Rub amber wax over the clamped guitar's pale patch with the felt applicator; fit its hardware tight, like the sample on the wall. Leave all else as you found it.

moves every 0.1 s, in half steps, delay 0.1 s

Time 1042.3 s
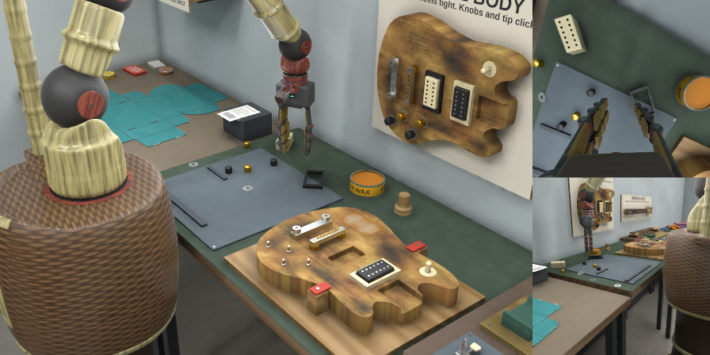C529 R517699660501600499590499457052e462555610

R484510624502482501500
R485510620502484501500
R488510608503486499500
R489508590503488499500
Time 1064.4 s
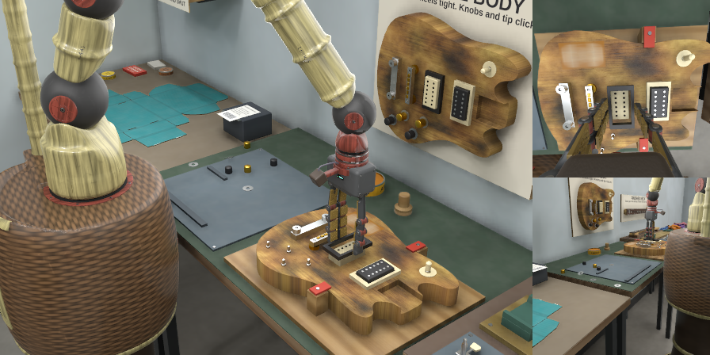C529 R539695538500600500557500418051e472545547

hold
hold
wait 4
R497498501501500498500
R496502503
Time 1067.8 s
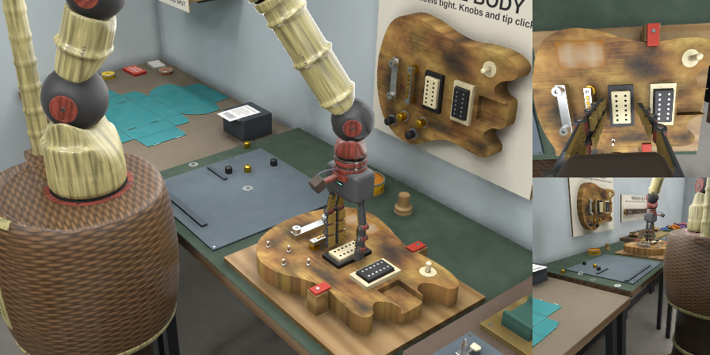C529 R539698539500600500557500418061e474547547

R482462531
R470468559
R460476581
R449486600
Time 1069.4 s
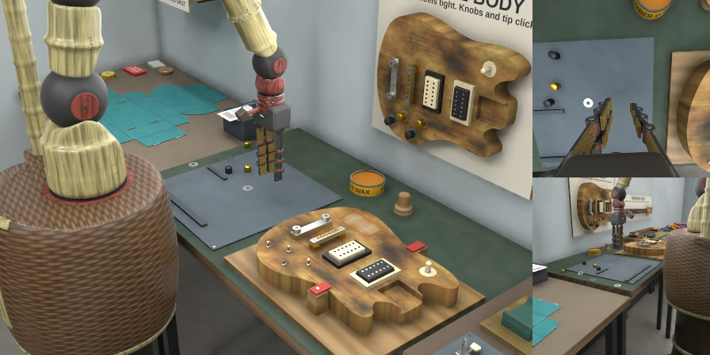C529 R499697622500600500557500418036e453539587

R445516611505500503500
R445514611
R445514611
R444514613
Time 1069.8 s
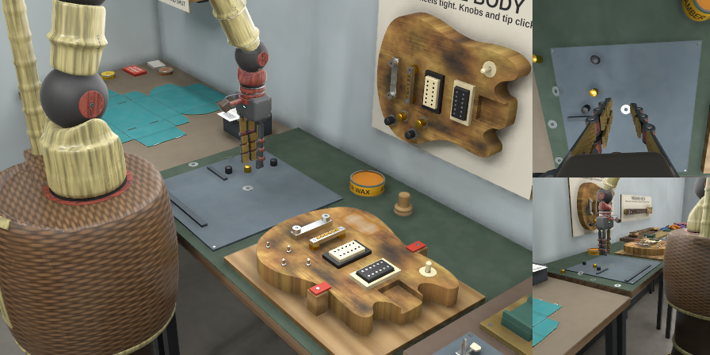C529 R488701647499600501557501418036e449543601

R445516611
R447518610503500502500
R449520604
R456522590
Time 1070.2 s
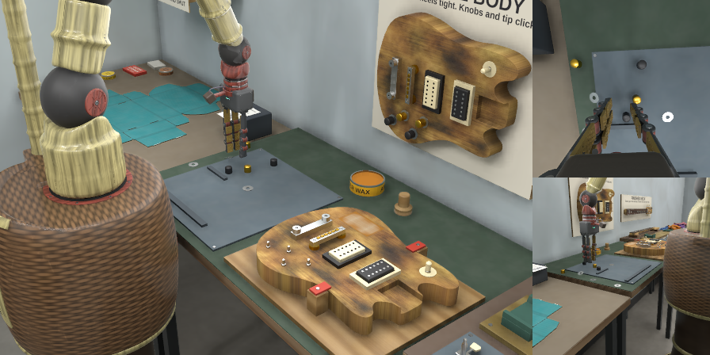C529 R476705671499600501557502418036e444550616

R465522570
R478518543
R488510521
R496504507
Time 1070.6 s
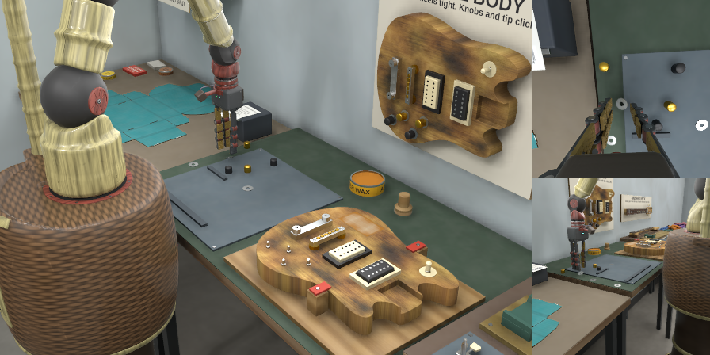C529 R470710685499600502557502418036e441556626

hold
hold
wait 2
R499496497
R500496496
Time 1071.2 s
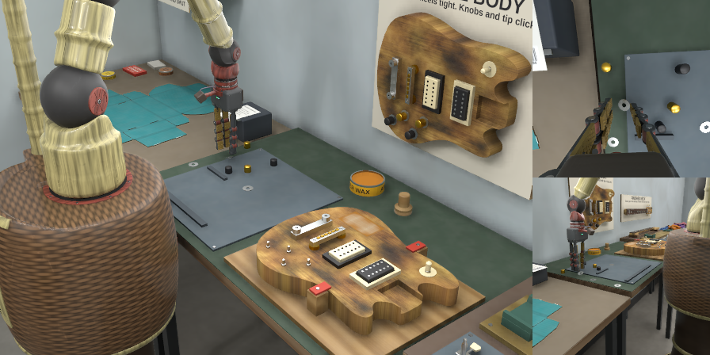C529 R470710685498600503557503418036e441557627

R501496494
hold
hold
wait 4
R499498497502500501500
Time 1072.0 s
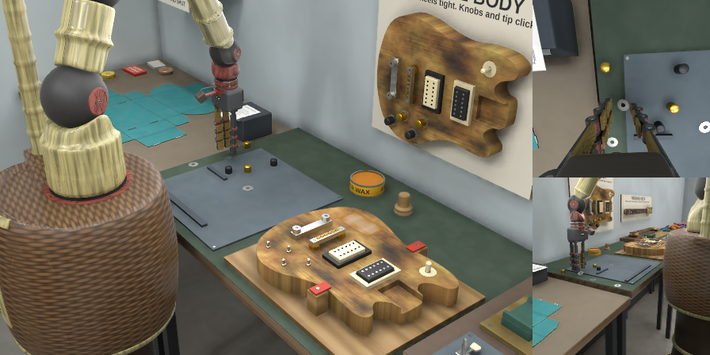C529 R470710685498600503557503418036e441557626

R499502497
R499508497
R499510497
R499512497
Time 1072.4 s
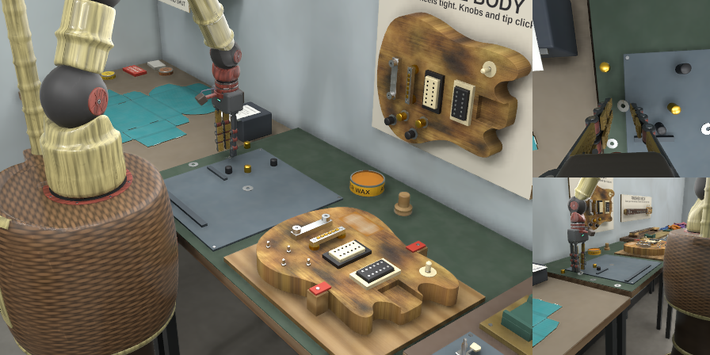C529 R470712685498600503557504418036e441558627

R499510497
R497508496
R497504496
R497500498
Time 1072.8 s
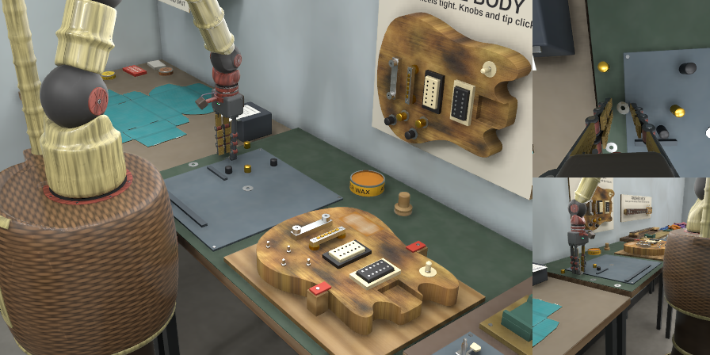C529 R470715685498600503557504418036e442560628

R497500501
R494500503
R492500507502500501500
R493500505
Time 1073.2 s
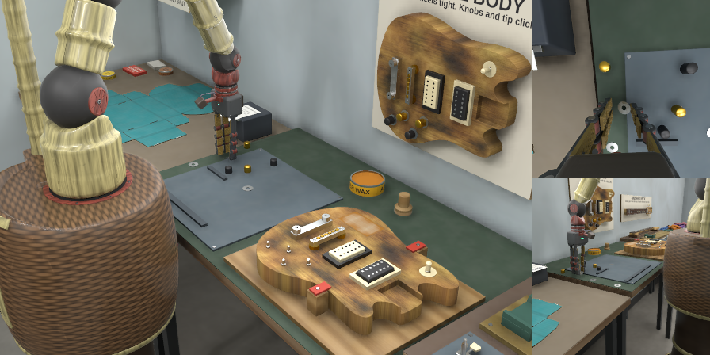C529 R470715685498600503557504418036e442560628

R496500503
R497500501
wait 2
R499498497
R499494497
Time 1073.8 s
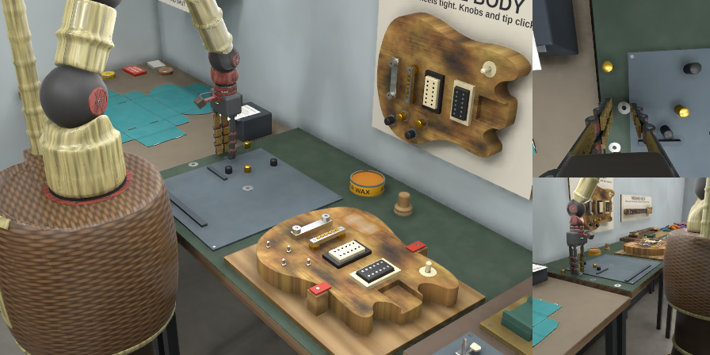C529 R469715686498600503557504418036e441561629

R499488497
R499480497502504501504
R497478496500516500500
R497480496498530499500
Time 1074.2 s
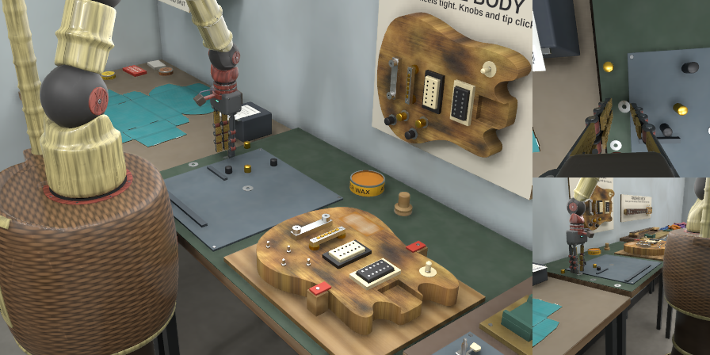C529 R469713687498600504556504417036e441559628

R498486499497552501500
R498490499497574501500
R497494498497588501500
R495494497497594501500
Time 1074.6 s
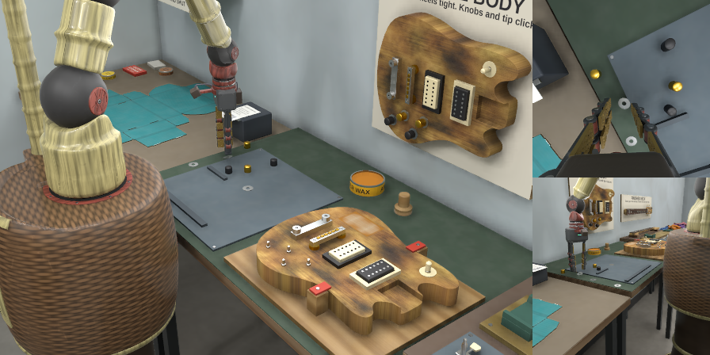C529 R468710687499600502514503401040e440558627

R495496497498596499500
R496500500497592498500
R496502500498578499500
R497504498498558499500
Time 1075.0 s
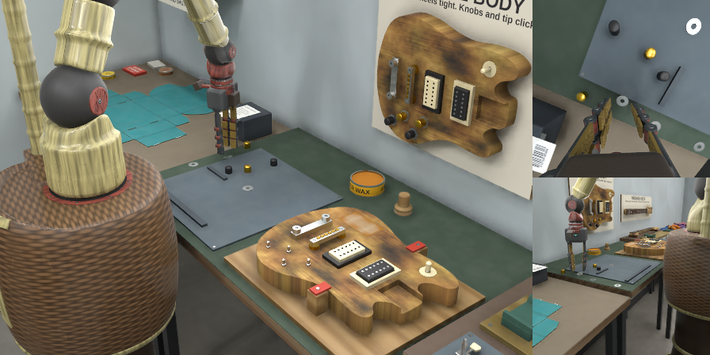C529 R468711687500600501448501415040e439558628

R497504496500536500500
R499504497500518500500
hold
hold
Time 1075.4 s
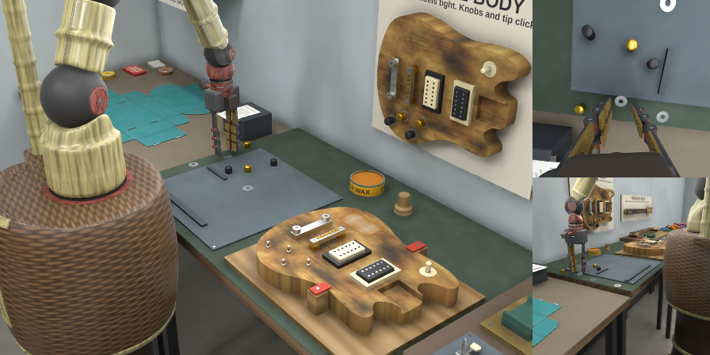C529 R467712687500600500429500430040e439559629

hold
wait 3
R499498497500498500500
R499502497500494500500
R499506497500492500500
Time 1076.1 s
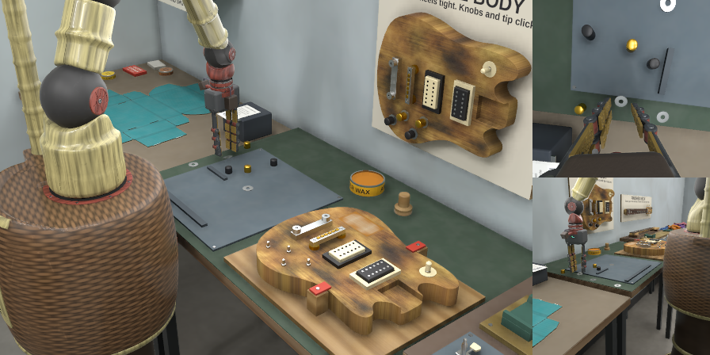C529 R467712687500600500429500429040e439559629

R499508497500492500500
R499510497500494500500
R499512497502496501500
R497510496
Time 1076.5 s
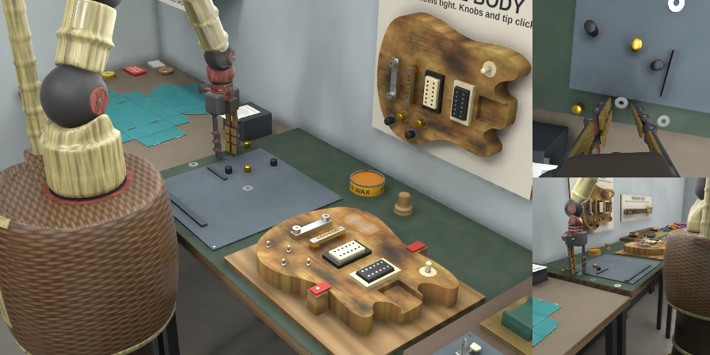C529 R467715687500600500433500425040e440561631

R499504497
R499500497500500500500
R499500497500500500490
R499500497500500500490
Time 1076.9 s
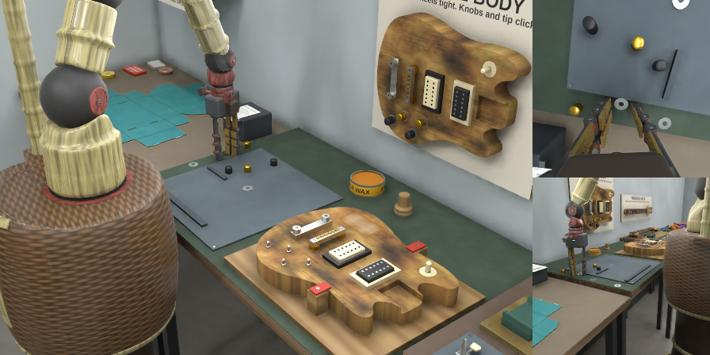C529 R467716687500600500434500425040e440562631

R499500497500500500490
hold
hold
R497500496500500500465
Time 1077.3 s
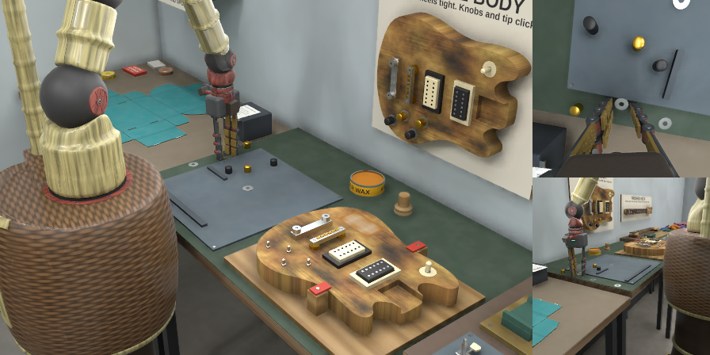C529 R468716687500600500434500425031e440562631

hold
hold
hold
hold
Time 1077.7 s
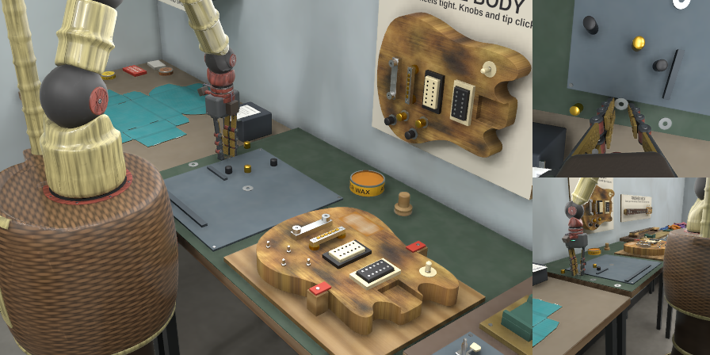C529 R467716687500600500434500425026e440562631

hold
hold
R497496496
R497492496
R499482497
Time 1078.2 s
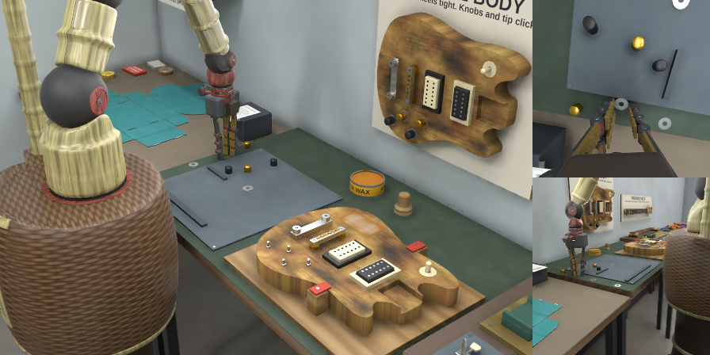C529 R467716687500600500434500425025e440562631

R501474494
R506466481500498500500
R513462461500496500500
R521460434500494500500
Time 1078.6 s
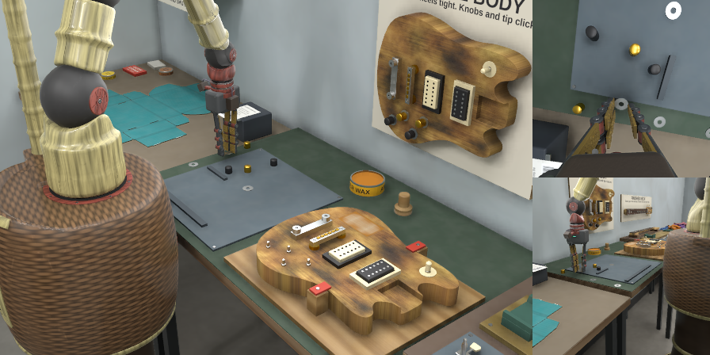C529 R468711684500600500435500424025e440558628

R527462410500492500500
R534468391500490500500
R537474381497490501500
R539478377497488501500
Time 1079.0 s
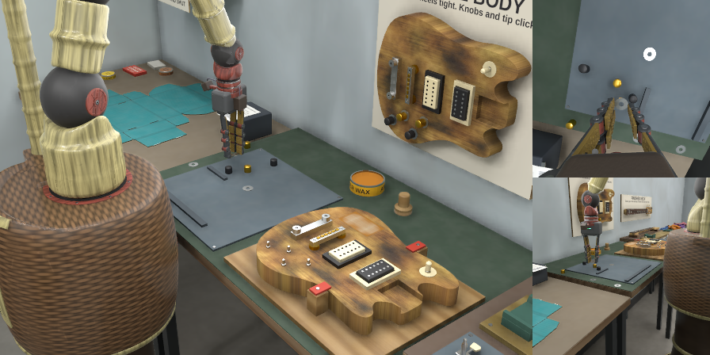C529 R474704664500600501440501420025e442549616

R539480377498488499500
R538482375498488499500
R540480376497488498500
R540480376497488498500
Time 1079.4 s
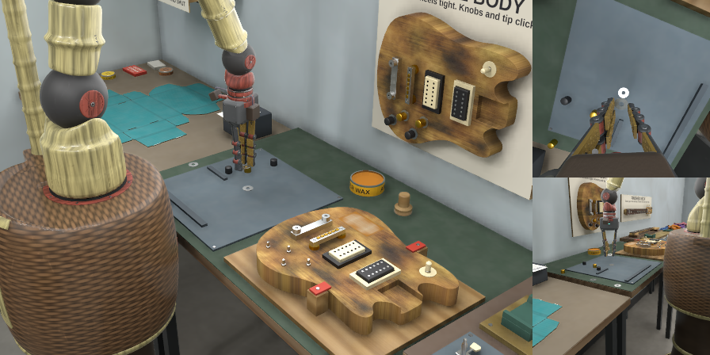C529 R483700637500600501447501415025e445541600

R540480376498488499500
R540482376497488501500
R540480376497488501500
R542480377497488498500
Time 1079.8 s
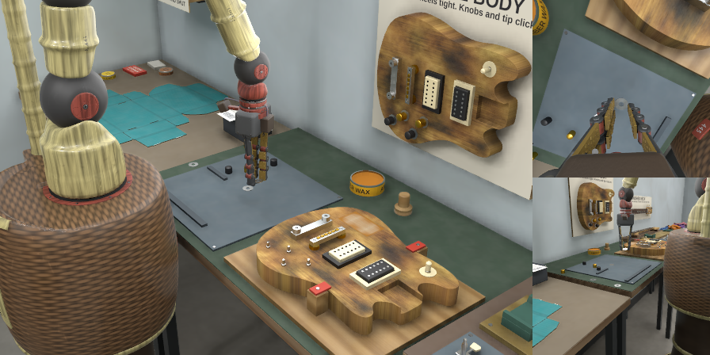C529 R491697611499600501455501411025e448536585

R540480376497488498500
R540480376497488498500
R540482376498490499500
R542484377497490501500
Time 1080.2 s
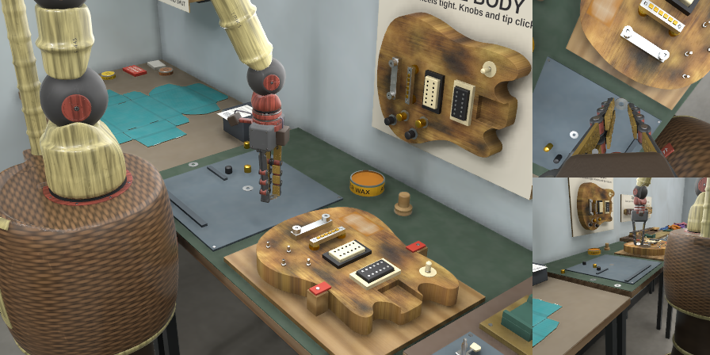C529 R499693584500600502463501407025e449533570

R543486375496488500500
R543490375497488498500
R542494377497488498500
R540502380496488500500
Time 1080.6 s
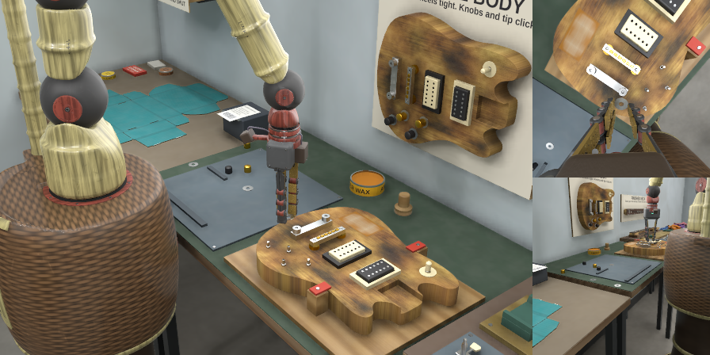C529 R508691557500600502471502404025e452533557

R538510386496488500500
R531518407498492499500
R522520432498494499500
R512518463
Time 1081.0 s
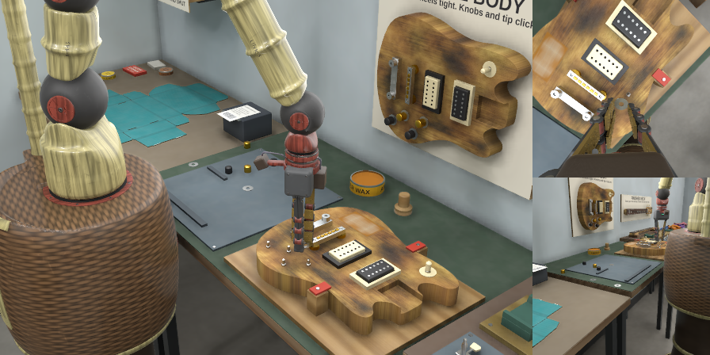C529 R515693537500600502477501403025e458537546

R503512486
R501506498
R500500500
hold
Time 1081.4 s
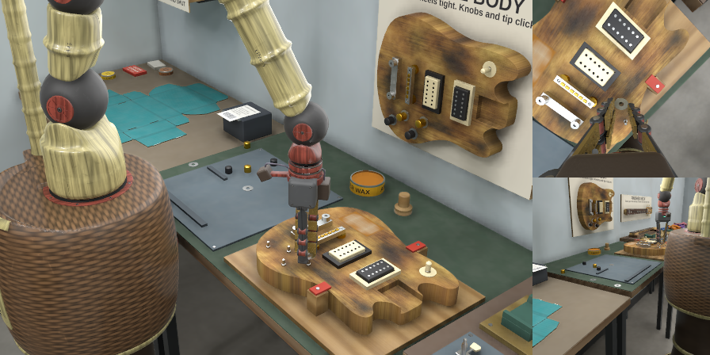C529 R516697532500600500479500402025e461539543

hold
hold
hold
R497498505
hold
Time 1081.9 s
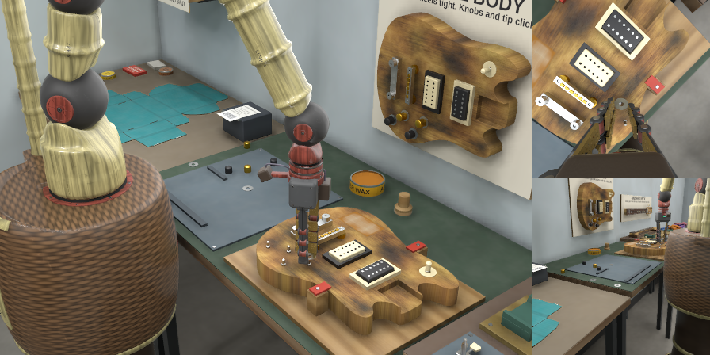C529 R516697531500600500479500402025e462539543

hold
R497496501
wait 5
R497498501
R495502502
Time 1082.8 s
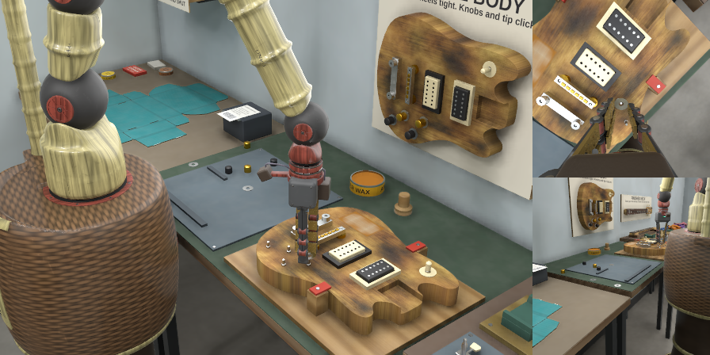C529 R516697532500600500479500402025e462539543

R495506502498498499500
R496508503
R497508501
R497506501
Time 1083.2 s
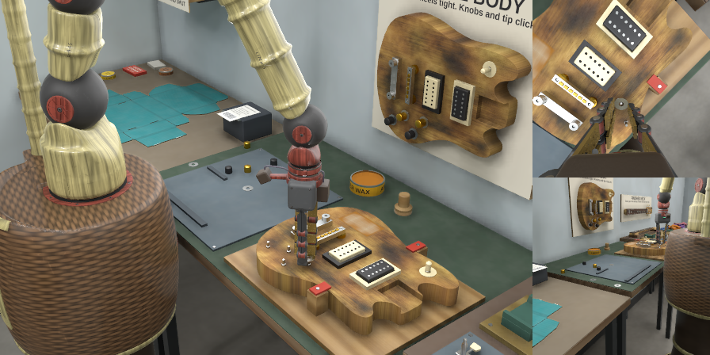C529 R516699532500600500480500402025e462540544

R497506501
R497506501
R497504501
R497500501
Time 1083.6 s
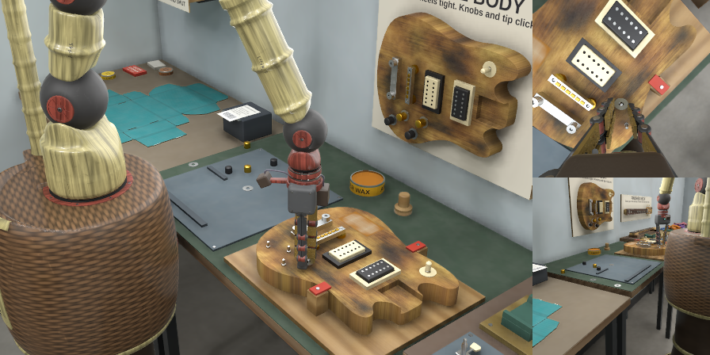C529 R516701532500600500480500402025e464542543

R497498501
hold
hold
R497496501500500500511
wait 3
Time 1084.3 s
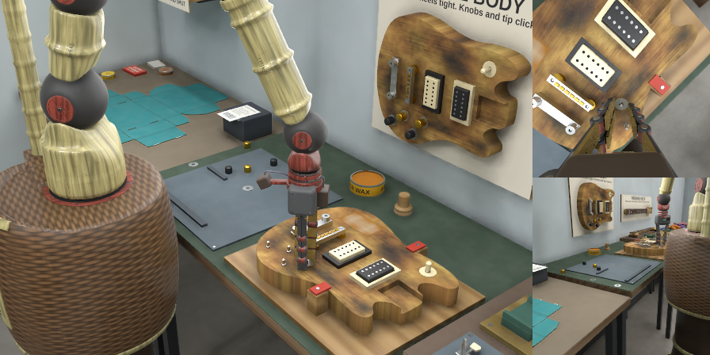C529 R516702532500600500480500402025e464542543

hold
hold
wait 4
R497494501
R497488501
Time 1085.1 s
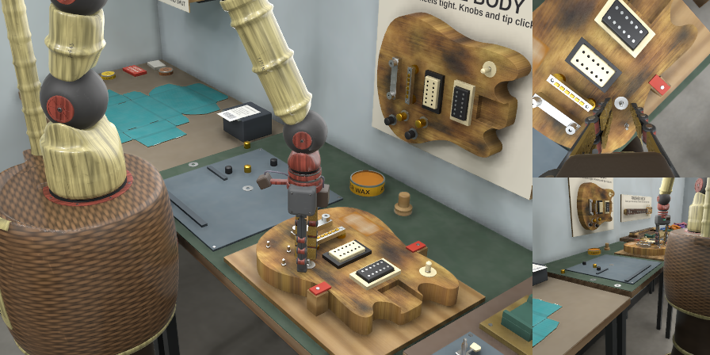C529 R516702532500600500480500402037e464542543

R497478501
R498470503500500500497
R496464516
R490462534500496500500
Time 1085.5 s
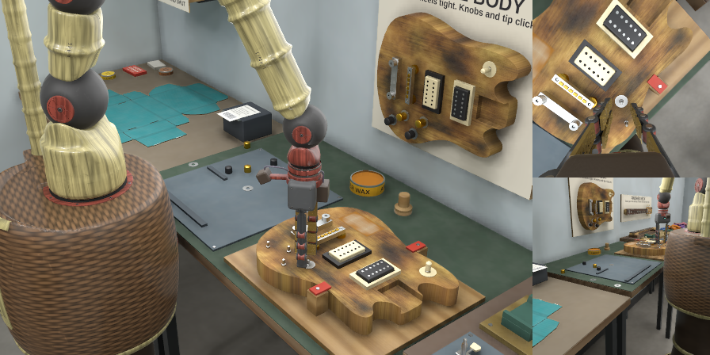C529 R516698532500600500480500402037e462540544

R484466562500492500500
R478476589500488500500
R476486608500486500500
R473494618502484501500
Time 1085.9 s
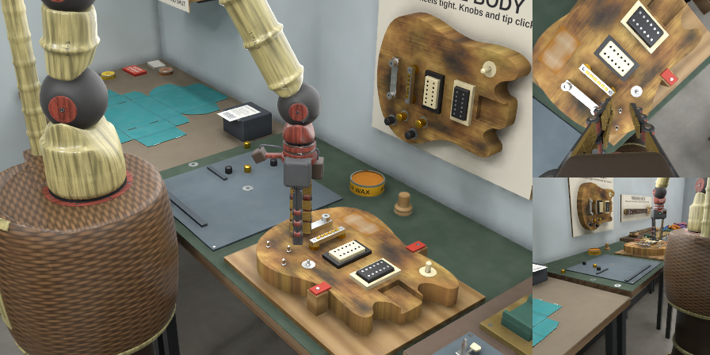C529 R513691545500600499485499401034e456535551

R470500623502484501500
R472504624503484499500
R472508624503482499500
R472510624502482501500
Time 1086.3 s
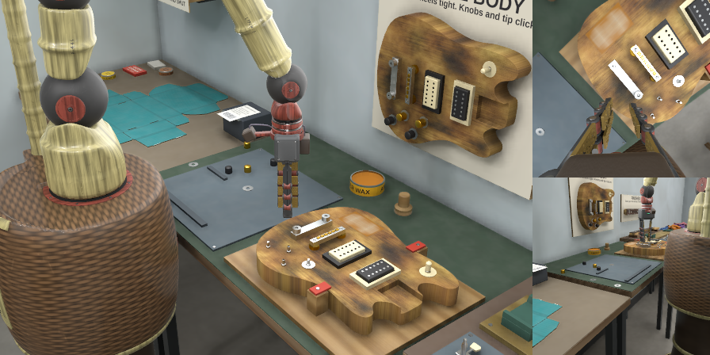C529 R508692571501600499497499400034e453534563

R472512624503484502500
R475512623504484500500
R473514622504484500500
R473512622503484499500
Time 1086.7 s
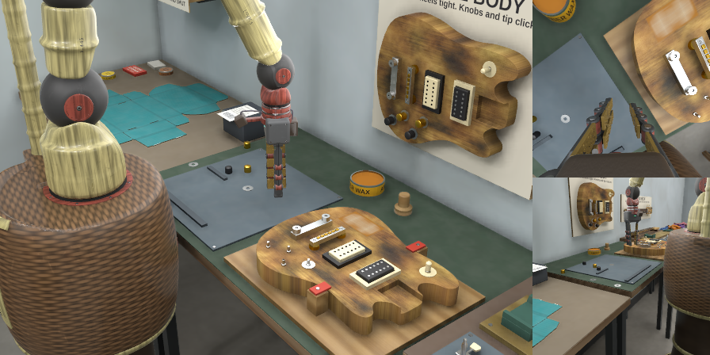C529 R503694598500600498509498400034e453536577

R473512622502482501500
R475512623503482502500
R475514623504484500500
R473514622504484500500
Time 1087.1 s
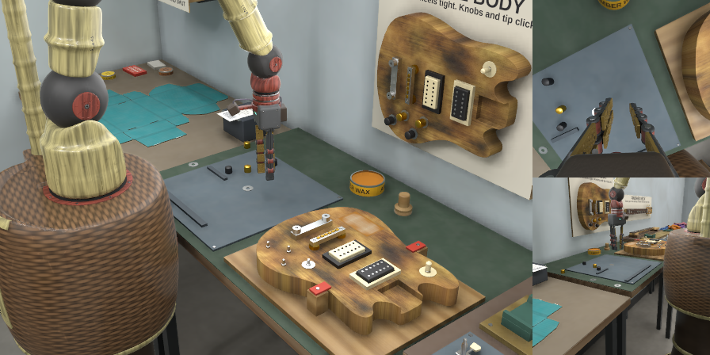C529 R498697622500600498520498402034e452540592

R473512622503484502500
R474512621502484501500
R476512622503484499500
R475514623504482500500
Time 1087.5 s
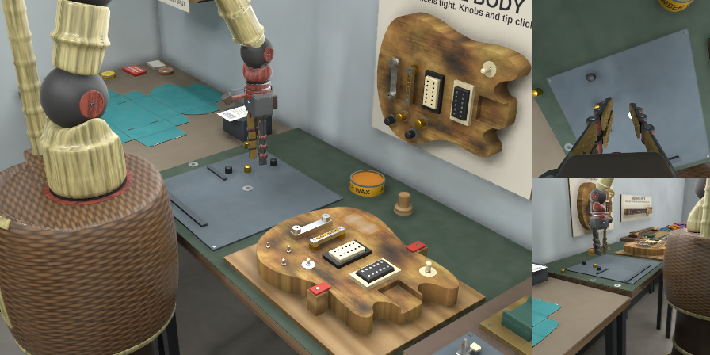C529 R492701652500600498533498406034e450547607

R475512623503482502500
R476512622502484501500
R475514619503484499500
R475514614504484500500
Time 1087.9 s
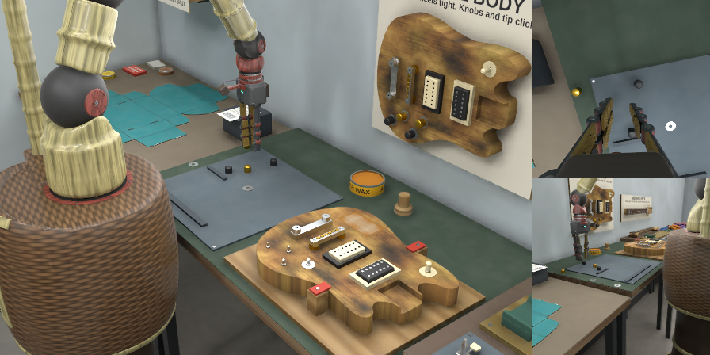C529 R488704676500600499544499410034e448556622

R479512596504488500500
R485512572502490501500
R492510543
R496506519
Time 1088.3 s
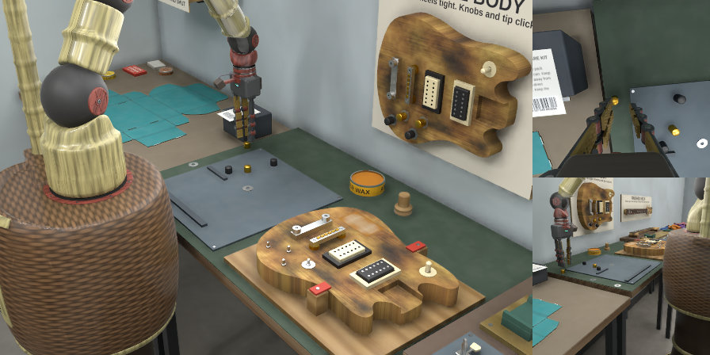C529 R483708700500600499554499416034e446565634

R498500503503498499500
hold
hold
hold
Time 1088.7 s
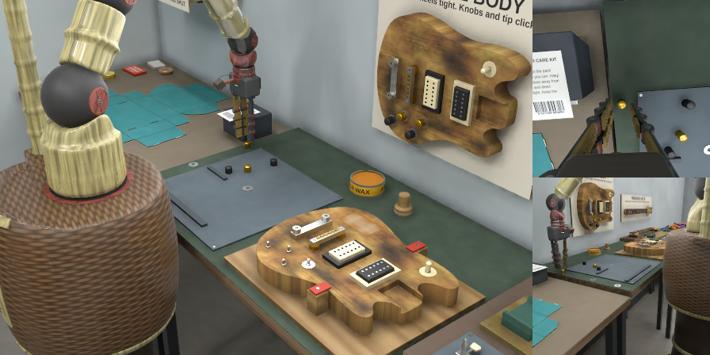C529 R482709703500600499555499416034e446567635

hold
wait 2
R500496496
hold
R500496496
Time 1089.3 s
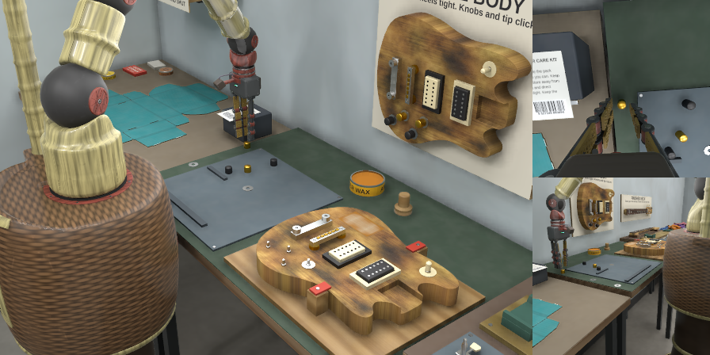C529 R483709703500600500555499416034e446567635

hold
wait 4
R499498497
R499504497
R499510497
